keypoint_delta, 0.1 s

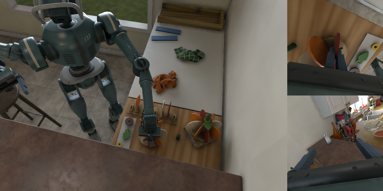R -487 601 409, 58 9 -81, -81 15 -56, 110. L 27 1056 455, 0 100 0, -99 0 10, 5. Base. Camera 1967, 0 81 58, 100 0 0

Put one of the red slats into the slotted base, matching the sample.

R500500500 L500501500485500502515500499 B500500500
